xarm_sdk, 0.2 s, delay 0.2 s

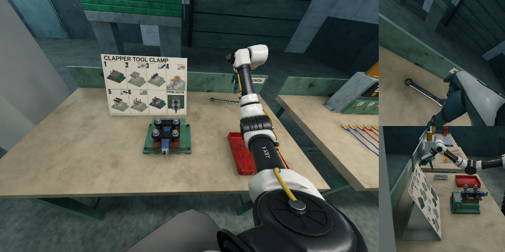R 545 -647 990, 0 0 -100, 78 -63 0, 72, tips 15 -12 123, 15 106 124, 6 44 74, -10 40 66, -21 39 60. Base. Camera 124 -51 1343, 56 -41 -72, -53 -85 6
arm.set_servo_cartesian([544.7, -647.1, 990.2, 180.0, -0.3, 50.8])
arm.set_gripper_position(636)
arm.move_thumb(15.1, -12.3, 123.0)
arm.move_index(15.4, 105.6, 123.8)
arm.move_middle(6.0, 43.6, 74.3)
arm.move_ring(-9.7, 40.1, 66.3)
arm.move_little(-21.1, 38.8, 59.9)
base.move(0.0, 0.0, 0.0)

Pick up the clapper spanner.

arm.set_servo_cartesian([546.6, -648.5, 985.7, 180.0, -0.3, 50.8])
arm.set_gripper_position(608)
arm.move_thumb(15.0, -7.1, 124.0)
arm.move_index(15.3, 100.6, 124.8)
arm.move_middle(5.9, 43.3, 74.9)
arm.move_ring(-9.8, 40.4, 66.1)
arm.move_little(-20.5, 38.1, 60.3)
